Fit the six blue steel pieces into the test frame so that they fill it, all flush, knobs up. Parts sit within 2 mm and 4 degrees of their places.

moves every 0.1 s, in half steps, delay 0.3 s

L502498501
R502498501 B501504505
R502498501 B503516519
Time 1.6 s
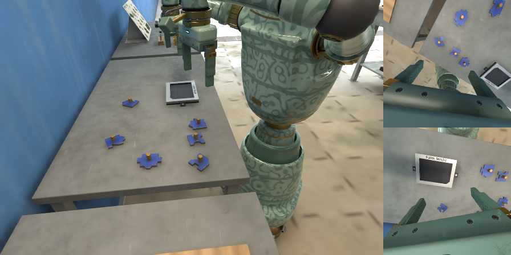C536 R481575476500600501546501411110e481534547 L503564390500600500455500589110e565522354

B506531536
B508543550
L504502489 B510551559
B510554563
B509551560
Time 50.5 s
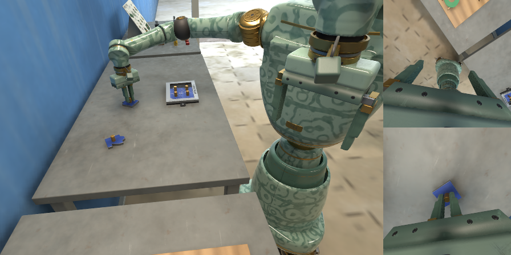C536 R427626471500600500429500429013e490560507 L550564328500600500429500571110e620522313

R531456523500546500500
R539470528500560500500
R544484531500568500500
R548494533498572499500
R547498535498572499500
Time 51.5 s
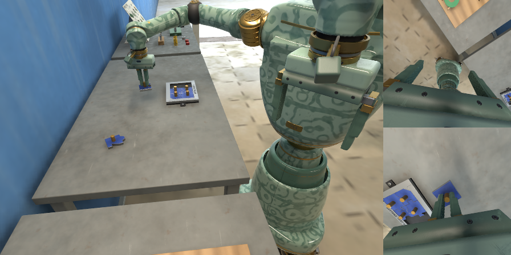C536 R446614485500600500403500524013e505548526 L550564328500600500429500571110e620522313

R547498535501572498500e542488527
R546498532501572498500e543490525
R546498532500572500500e546492525
R548498533500572500500e549494524
R547498535500572500500e551496523
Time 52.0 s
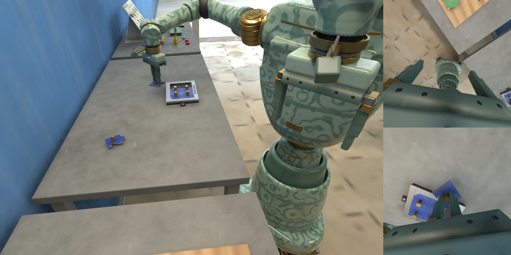C536 R459614494500600500441500581013e518544534 L550564328500600500429500571110e620522313

R545498534498572499500e551498521
R543498530498568499500e547502518
R536502526501556498500e540504514
R529508522501542498500
R518516513500526500500
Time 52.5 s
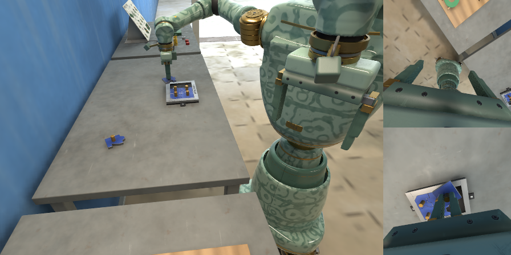C536 R472614502500600499505501600013e532543540 L550564328500600500429500571110e620521313

R509522505500512500500
R503522502
R500518500
R500510500
R502504501
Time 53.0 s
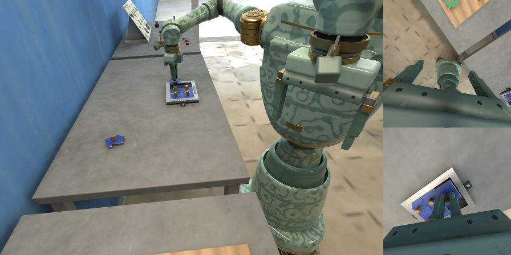C536 R476619506500600500527500596013e536545541 L550564328500600500429500571110e620522313

hold
hold
R500502500500502500500
R500506500
R500506500
R500504500
